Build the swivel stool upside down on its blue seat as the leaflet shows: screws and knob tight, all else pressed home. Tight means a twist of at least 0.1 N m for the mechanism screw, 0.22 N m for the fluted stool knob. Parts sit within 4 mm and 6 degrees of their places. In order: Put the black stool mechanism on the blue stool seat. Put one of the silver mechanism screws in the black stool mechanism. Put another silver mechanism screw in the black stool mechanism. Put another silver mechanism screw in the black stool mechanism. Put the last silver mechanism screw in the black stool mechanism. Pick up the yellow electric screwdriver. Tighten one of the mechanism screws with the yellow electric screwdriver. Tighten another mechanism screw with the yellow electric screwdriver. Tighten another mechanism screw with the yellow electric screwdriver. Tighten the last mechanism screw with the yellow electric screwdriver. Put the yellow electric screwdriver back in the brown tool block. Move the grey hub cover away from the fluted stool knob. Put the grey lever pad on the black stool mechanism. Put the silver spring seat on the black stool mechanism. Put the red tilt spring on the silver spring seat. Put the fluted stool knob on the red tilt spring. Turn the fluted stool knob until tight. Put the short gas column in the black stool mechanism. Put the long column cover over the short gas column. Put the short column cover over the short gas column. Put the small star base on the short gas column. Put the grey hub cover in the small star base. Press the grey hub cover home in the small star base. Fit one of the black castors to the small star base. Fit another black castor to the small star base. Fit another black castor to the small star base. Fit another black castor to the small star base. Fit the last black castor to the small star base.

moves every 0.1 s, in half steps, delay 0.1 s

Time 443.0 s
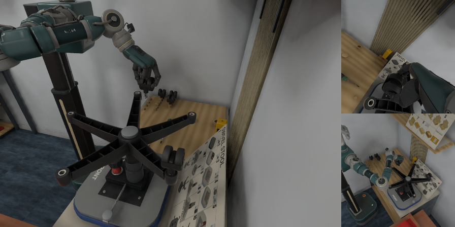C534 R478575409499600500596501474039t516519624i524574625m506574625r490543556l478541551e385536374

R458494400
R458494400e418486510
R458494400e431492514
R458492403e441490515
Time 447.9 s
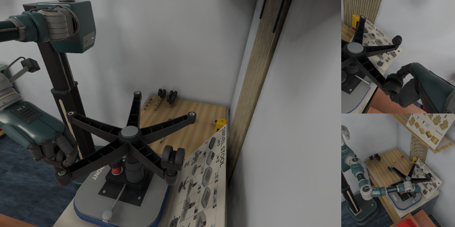C534 R438580324498600499596502473039t516519624i524574625m506574625r490543556l478541551e350531380

R499508501
R500506503
R499504504t503540485m499480493
R499502504
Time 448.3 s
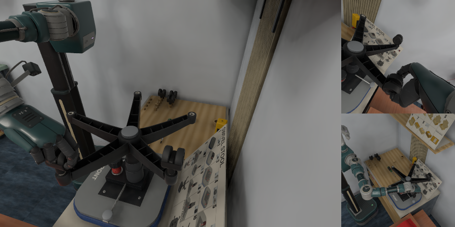C534 R438582324498600499596502473039t516519624i524574625m506574625r490543556l478541551e350531380

R499502504499500501500
R500504503
R499506501
R499506501
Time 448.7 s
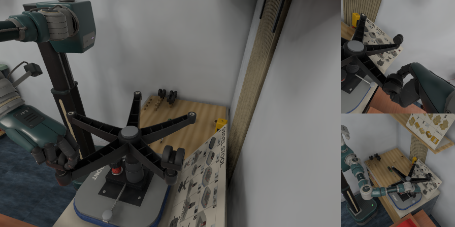C534 R438583325498600499596502473039t516519624i524574625m506574625r490543556l478541551e350531380

R499508501
R499508501
R500498503500500500500
hold
hold
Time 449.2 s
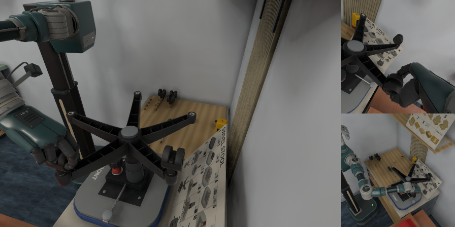C534 R438583325498600499596502473039t516519624i524574625m506574625r490543556l478541551e350531380

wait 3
R499500501t502530492i498484497m499485496
Rt500509498i499495499m500496499
Rt500499500i500501500m500501500
Rt500499500i500501500m500501500
Rt500499500i500502500m500502500
